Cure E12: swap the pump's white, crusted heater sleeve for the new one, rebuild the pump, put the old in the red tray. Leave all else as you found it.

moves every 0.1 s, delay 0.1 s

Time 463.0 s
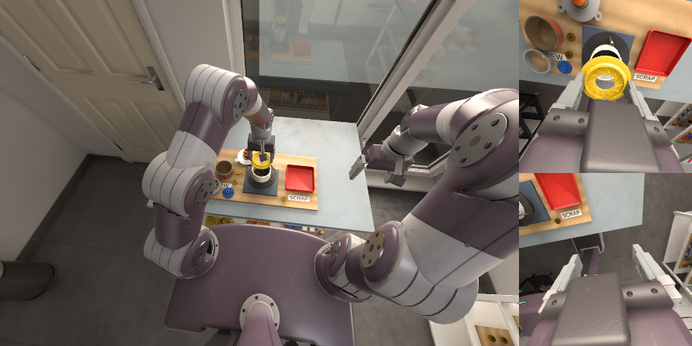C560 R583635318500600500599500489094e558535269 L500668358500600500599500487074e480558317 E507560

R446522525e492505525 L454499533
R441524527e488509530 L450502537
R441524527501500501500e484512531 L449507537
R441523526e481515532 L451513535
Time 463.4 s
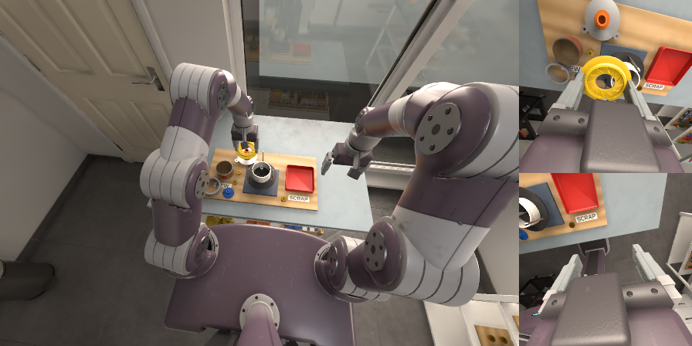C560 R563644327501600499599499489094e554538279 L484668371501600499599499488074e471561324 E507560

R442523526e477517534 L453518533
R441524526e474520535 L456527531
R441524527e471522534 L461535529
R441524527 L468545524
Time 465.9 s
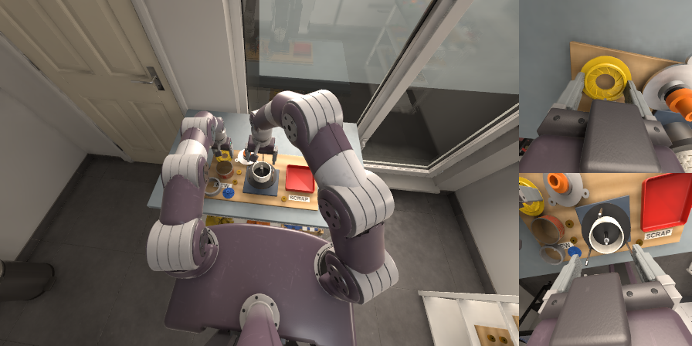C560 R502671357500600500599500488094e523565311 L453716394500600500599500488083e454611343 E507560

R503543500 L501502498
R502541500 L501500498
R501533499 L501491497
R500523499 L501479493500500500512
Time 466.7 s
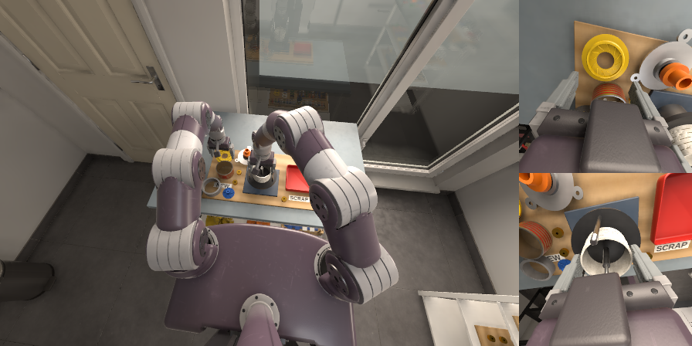C560 R503693357500600500599500490084e521581317 L453705385500600501599500488094e455596340 E507560

R501499499500500500490 L504490458
R500499499500500500490 L503495469
R500499499500500500490 L502498483
R500498499
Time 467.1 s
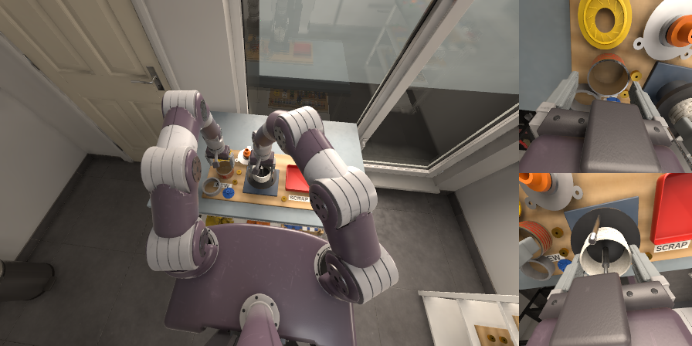C560 R503693357500600500599500490084e521581317 L455702370500600501599500489094e455583336 E507560

R501493499
R501485499
R501471499
R501460498 L501498498
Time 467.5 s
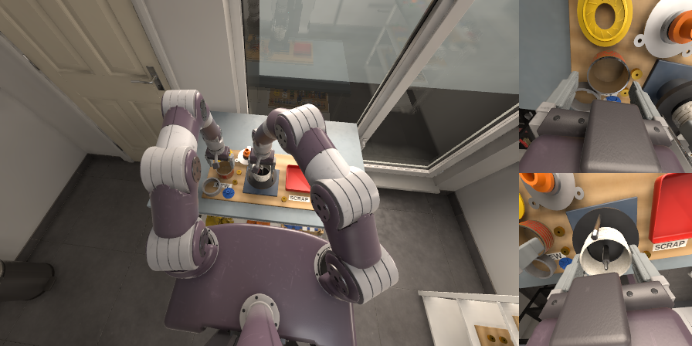C560 R503689357500600500599500490084e521579316 L455702369500600500599500489094e456583335 E507560

R500448498
R501445498
R501452499
R501465499
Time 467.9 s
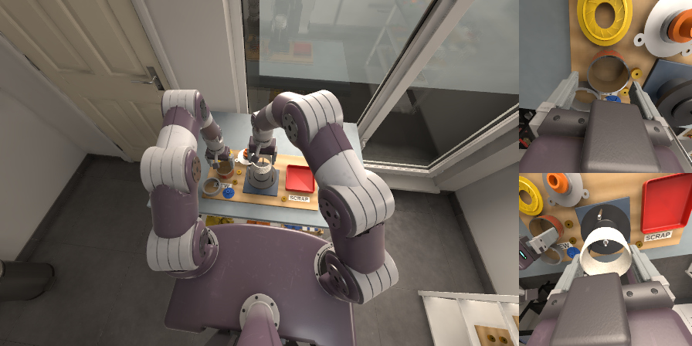C560 R503669357500600500599500490084e524566311 L455702369500600500599500489094e455583335 E507560

R501480500
hold
hold
hold
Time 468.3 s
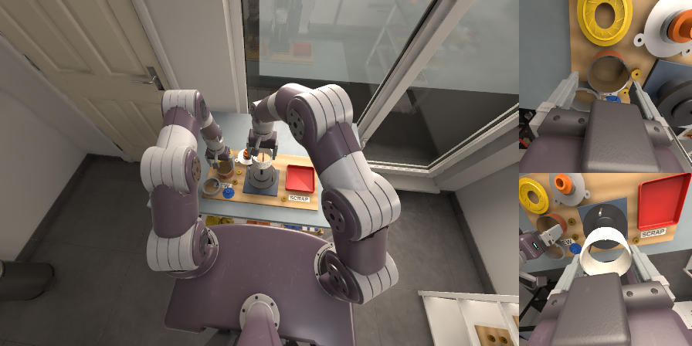C560 R503663357500600500599500490084e525561308 L455702369500600500599500489094e455583335 E507560

hold
hold
hold
R501499498 L502499499
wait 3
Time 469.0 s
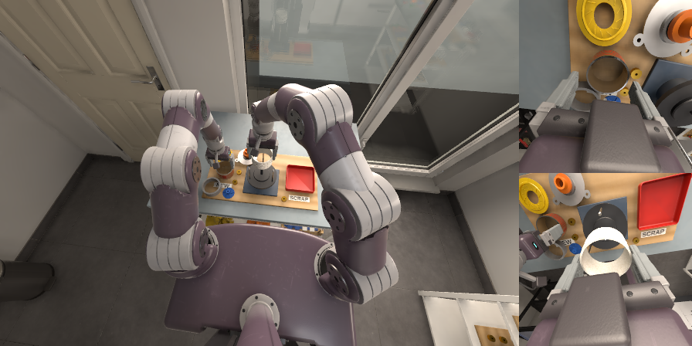C560 R503663357500600500599500490084e525561308 L455702369500600500599500489094e456583335 E507560

R511492498e500502501 L503508499e502507507
R523488498e514490496 L506517499
R541493498e522488498 L505521498
R555502498e527492501 L503518499
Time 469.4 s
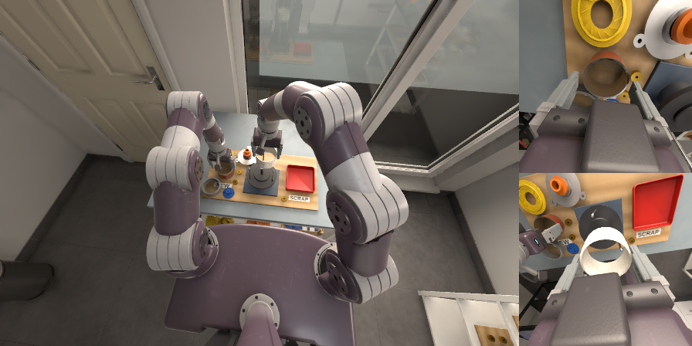C560 R509661357500600500599500490084e528560307 L457707369500600500599500489094e457586337 E507560

R561510498500501500500e529498504 L501512499
R562514498e530502506 L501505499500499500460
R561518497e530506509 L500500499500499500460
R560521497e530510511 L500499499500500500460
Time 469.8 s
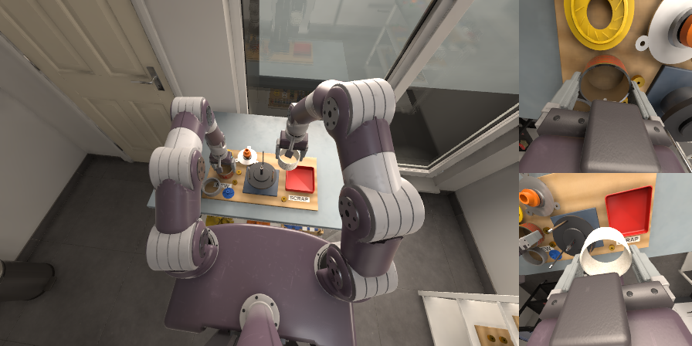C560 R533665356499600500599501489084e540557308 L456711369500600500599500489084e456590339 E507560

R558524498e530514512 L500499499501500500490
R557528498500501499500e531518514 L500499499501500500490
R555531498e531521514 L500499499500500500490
R552535498e530525515 L500496499
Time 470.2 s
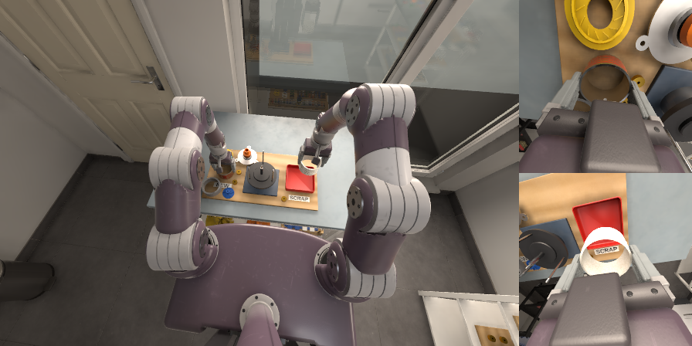C560 R556676356499600499599501488084e553562312 L456711369501600500599499489084e456590339 E507560

R547540498e529531516 L500483499
R539543498 L501467499
R526538498 L504449498
R513530498 L507438497
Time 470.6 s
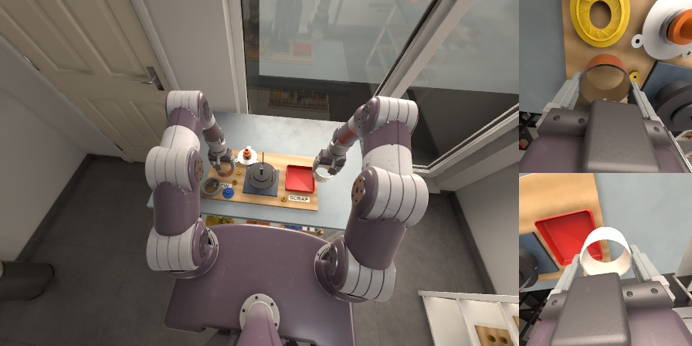C560 R574693355499600499599501488084e565574318 L456702369500600500599500489084e456585337 E507560

R504516498 L512433495
R500505498501500499500 L519434493
L529439490
L538446488
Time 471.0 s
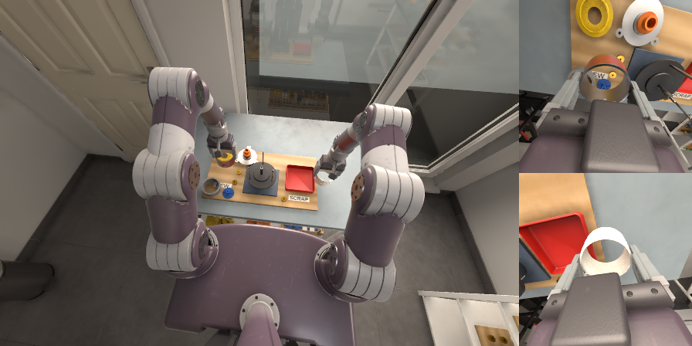C560 R576699355500600500599500488084e568581321 L463676367500600501599500489084e459564327 E507560

L548456485
L556468483500501500500
L562483481
L562495481499501499500
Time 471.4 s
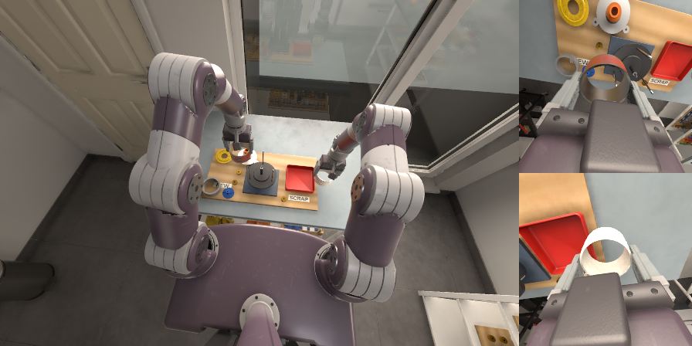C560 R576699355500600500599500488084e567581321 L483660362499600501599501489084e469552316 E507560

L550504484
L535509489
L518507494
L506502497
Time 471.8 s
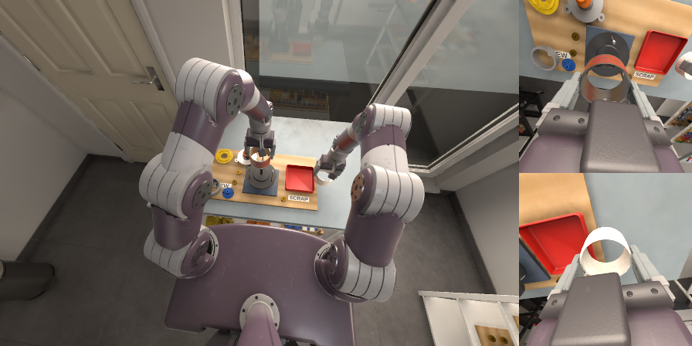C560 R576699355500600500599500488084e567581321 L501662357499600500599501488084e479553313 E507560

R499498499
hold
hold
hold
R499498500 L499499499
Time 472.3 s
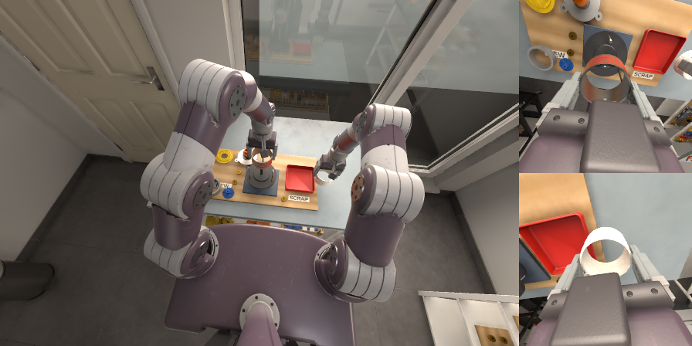C560 R576699355500600500599500488084e567581321 L502663357500600500599500488084e481554313 E507560

R498498500 L498499499
hold
hold
hold
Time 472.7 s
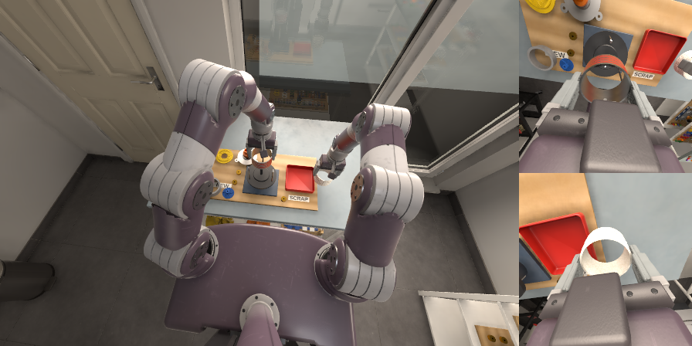C560 R575699355500600500599500488084e567581321 L501663357500600500599500488084e481554313 E507560

L499513499
L498529499
L498541499
L499545499
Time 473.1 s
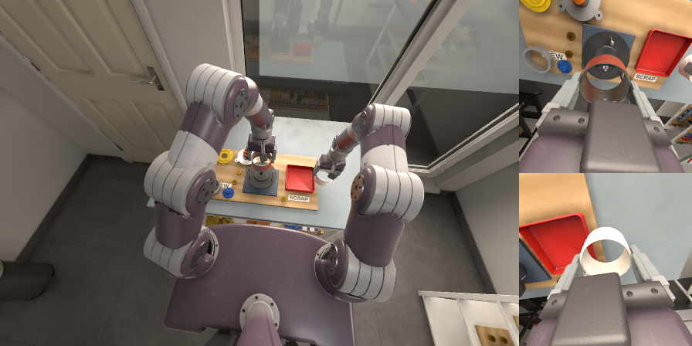C560 R575699356500600500599500488084e567581321 L501671357500600500599500488084e482558316 E507560

L499543499
L499537498
L499525498
L499515498
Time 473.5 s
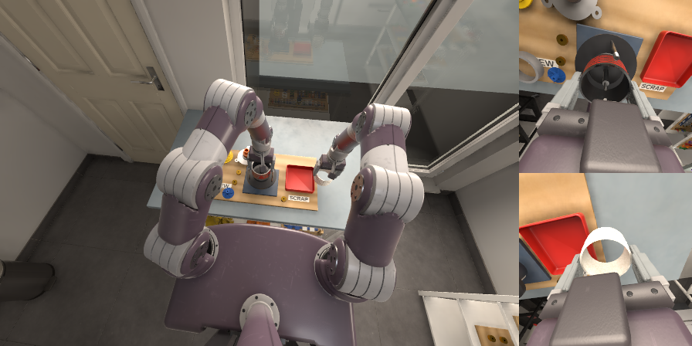C560 R575699355500600500599500488084e567581321 L501688356500600500599500488084e485569323 E507560

L499509499
L499507499
L499506500
L499505499
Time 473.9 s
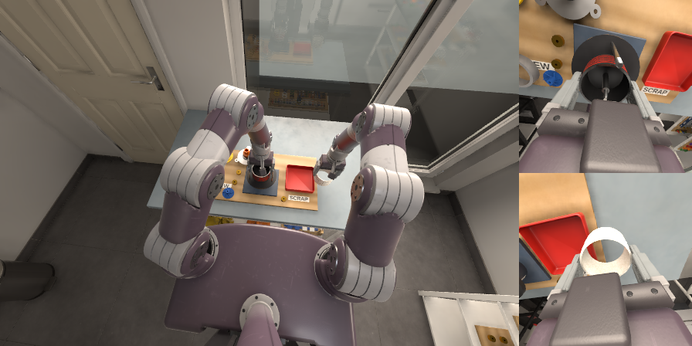C560 R575699355500600500599500488084e567581321 L501692356500600500599500488084e486573325 E507560

L499503499
hold
hold
hold
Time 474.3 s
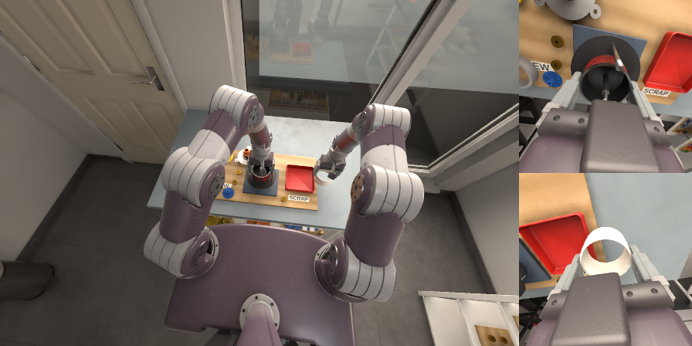C560 R575699356500600500599500488084e567581321 L501693357500600500599500488084e486574326 E507560

L499502498500500500510
hold
hold
hold
L499499499
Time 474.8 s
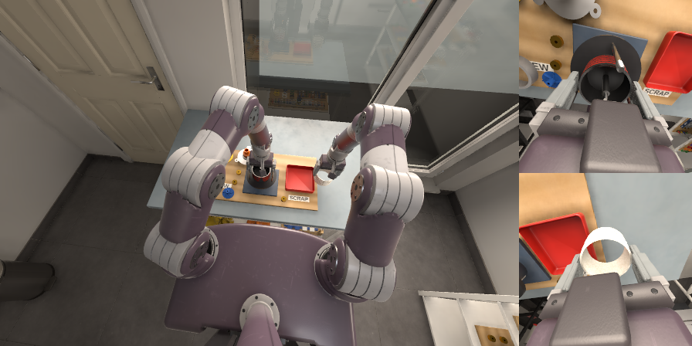C560 R575699355500600500599500488084e567581321 L501694356500600500599500488094e486575326 E507560

hold
L499491499
L499476499
L499459499
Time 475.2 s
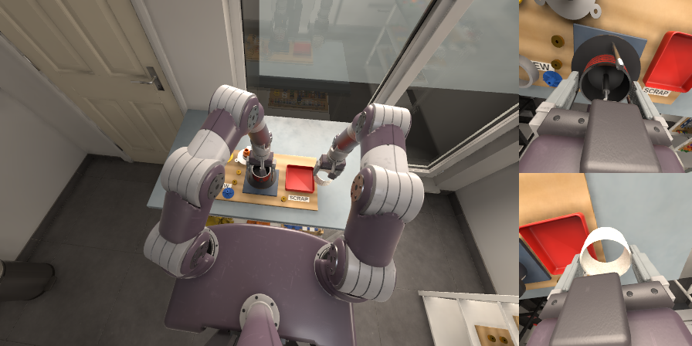C560 R575699355500600500599500488084e567581321 L501692356500600500599500488094e486574325 E507560

L499444499
L494439502500500500494
L486444509
L473462519
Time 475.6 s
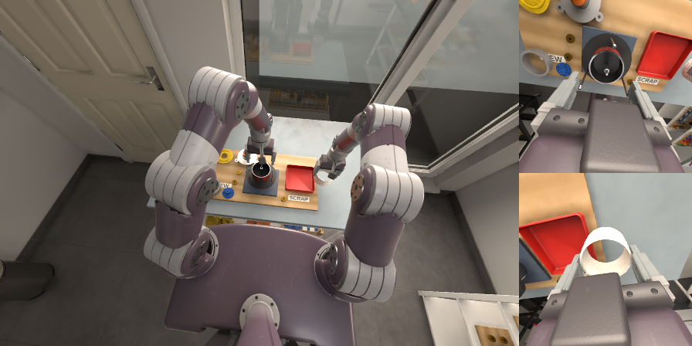C560 R575699356500600500599500488084e567581321 L500670358500600501599500488088e482560318 E507560

L460485529
L452507535
L450522537
L452532535
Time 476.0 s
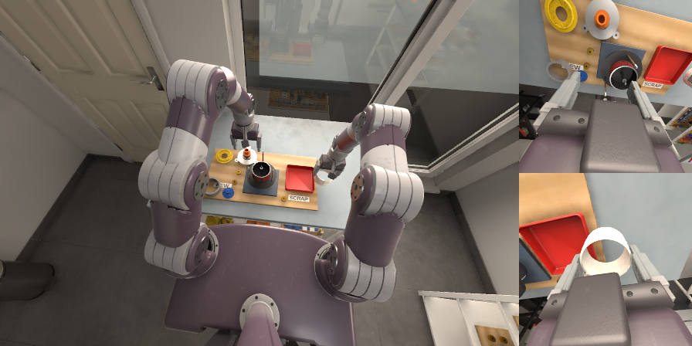C560 R575699356500600500599500488084e567581321 L484666370501600500599499488088e472558320 E507560

L455537533
L457541531
L459544529
L461548527
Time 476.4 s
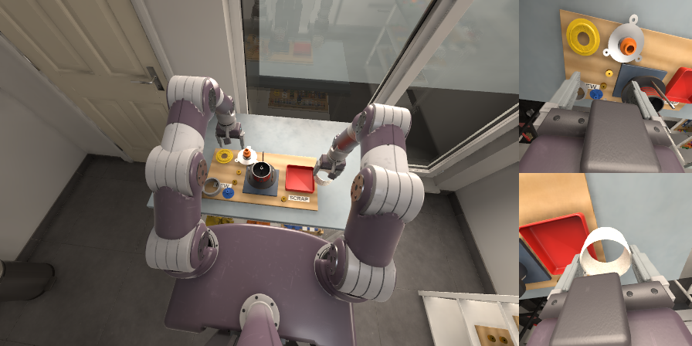C560 R576699355500600500599500488084e567581321 L466681383501600499599499488088e463572333 E507560

L465552525
L473549519
L482541511
L491526505
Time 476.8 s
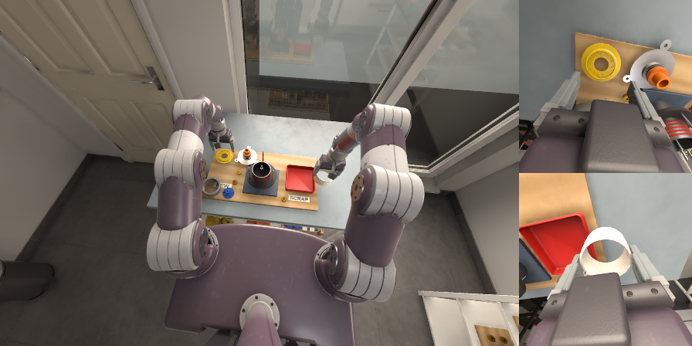C560 R576699355500600500599500488084e567581320 L454702392501600499599499488088e455594341 E507560

hold
L500502500
hold
L500500499
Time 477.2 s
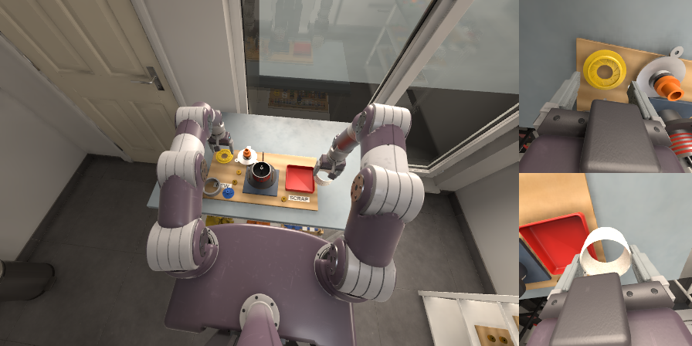C560 R576699355500600500599500488084e567581321 L453706394501600500599499488088e454601342 E507560

hold
L499501498
L499510498
L499519499
L499522499
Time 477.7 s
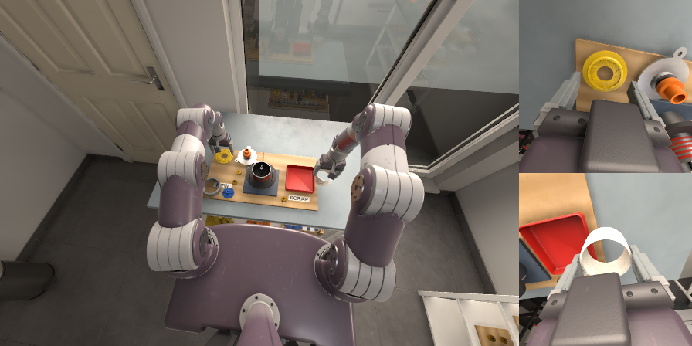C560 R576699355500600500599500488084e567581321 L452709393500600500599500488088e454603342 E507560

L499519499
L500511499
L500504499501500500460
L500500499501500500460
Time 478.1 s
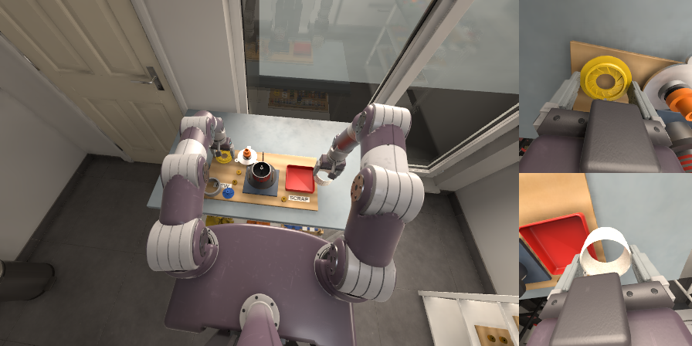C560 R576699355500600500599500488084e567581321 L452716393500600500599500488088e454610343 E507560

L500500499500500500460
L500500499500500500490
L500497499500500500490
L500486499500500500490
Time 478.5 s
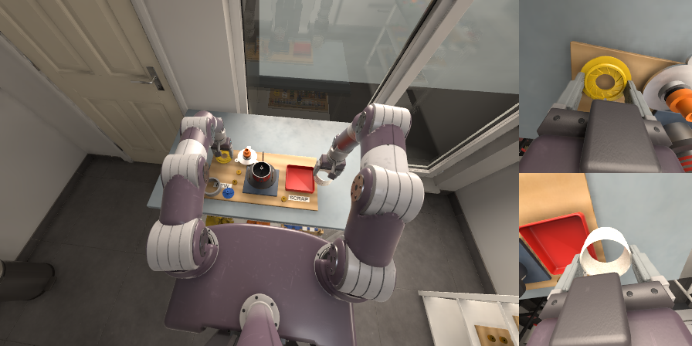C560 R576699355500600500599500488084e567581321 L452716394500600500599500488074e454611343 E507560

L501470498
L503452496
L507442493
L514439488
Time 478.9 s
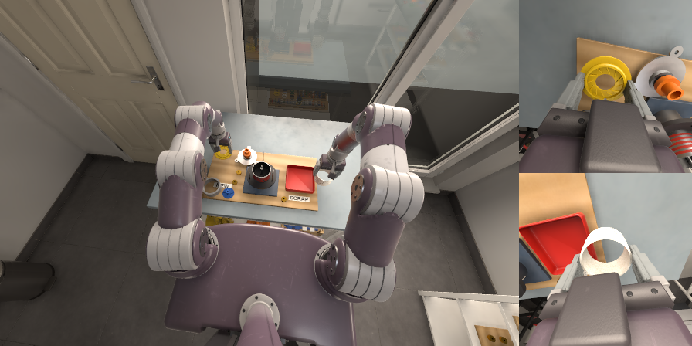C560 R576699355500600500599500488084e567581320 L453703393500600501599500488074e454600342 E507560

L522442482
L530448476
L536454471
L541462467
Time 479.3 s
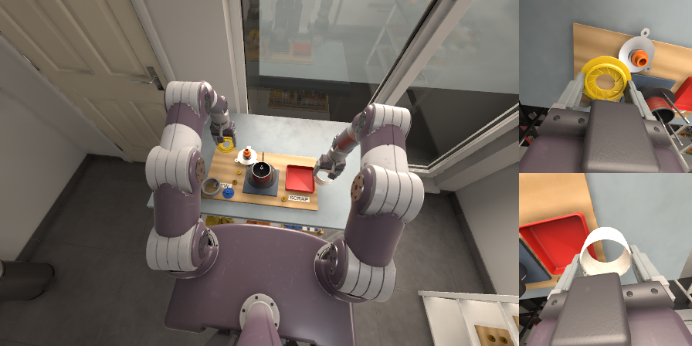C560 R576699355500600500599500488084e567581321 L463680386500600501599500488074e459577335 E507560

L545469464
L548477462
L550483461
L550490461
